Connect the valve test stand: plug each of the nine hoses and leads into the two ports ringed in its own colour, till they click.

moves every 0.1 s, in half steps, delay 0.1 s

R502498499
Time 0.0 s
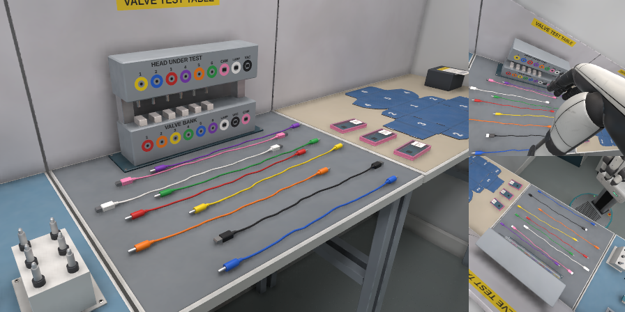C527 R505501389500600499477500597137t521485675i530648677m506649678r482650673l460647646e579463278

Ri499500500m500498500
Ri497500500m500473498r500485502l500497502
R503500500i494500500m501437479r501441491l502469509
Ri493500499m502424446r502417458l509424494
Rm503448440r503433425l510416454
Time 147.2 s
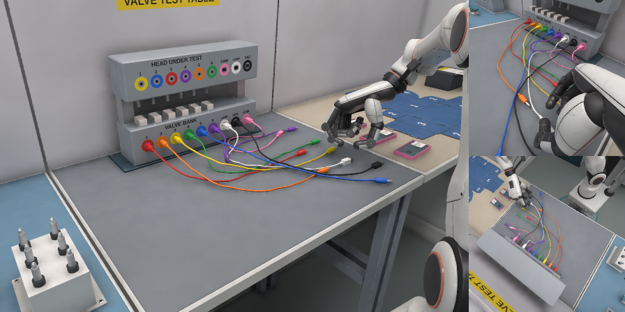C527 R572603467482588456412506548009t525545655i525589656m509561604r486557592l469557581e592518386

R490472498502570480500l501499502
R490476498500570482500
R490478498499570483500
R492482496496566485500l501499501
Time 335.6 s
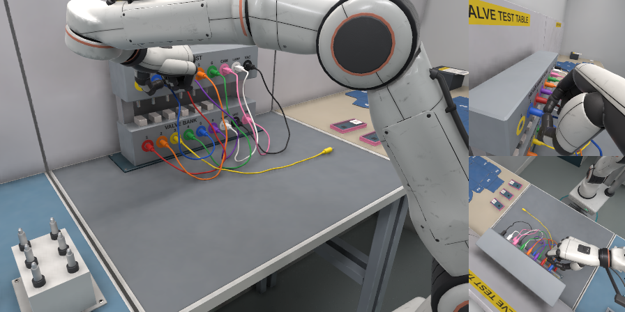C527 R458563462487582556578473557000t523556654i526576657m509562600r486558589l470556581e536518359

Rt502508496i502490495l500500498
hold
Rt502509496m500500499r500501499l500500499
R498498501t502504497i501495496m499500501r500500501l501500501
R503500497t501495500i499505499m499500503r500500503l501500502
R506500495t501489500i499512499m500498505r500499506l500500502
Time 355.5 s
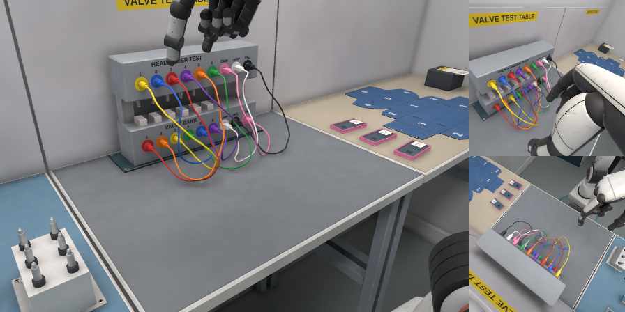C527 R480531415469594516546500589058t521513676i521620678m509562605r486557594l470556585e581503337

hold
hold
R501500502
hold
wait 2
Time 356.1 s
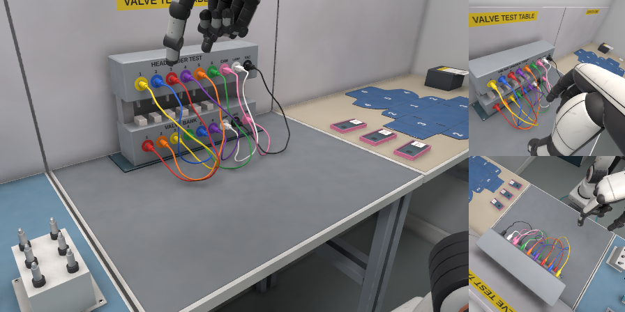C527 R480531415469594516546500589058t521513676i521620678m509562605r486557594l470556585e581503337

hold
hold
hold
hold
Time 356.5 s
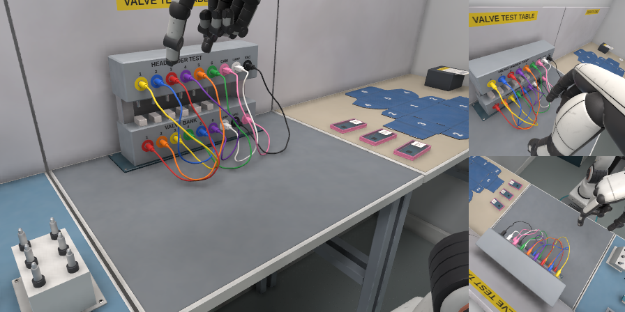C527 R480531415469594516546500589058t521513676i521620678m509562605r486557594l470556585e581503337

hold
hold
hold
hold
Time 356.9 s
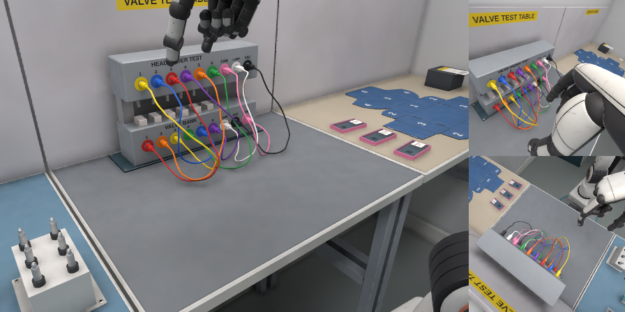C527 R480531415469594516546500589058t521513676i521620678m509562605r486557594l470556585e581503337

done
